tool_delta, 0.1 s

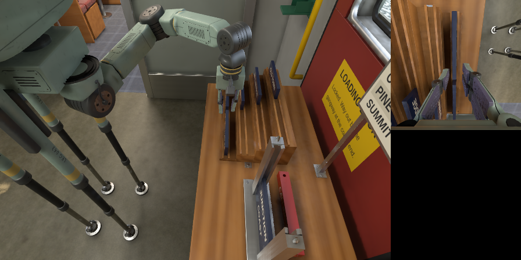R 91 524 545, 0 100 0, -99 0 10, 28. Base. Camera 652, -3 77 64, 100 4 0

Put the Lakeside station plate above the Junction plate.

R446498505500499500500
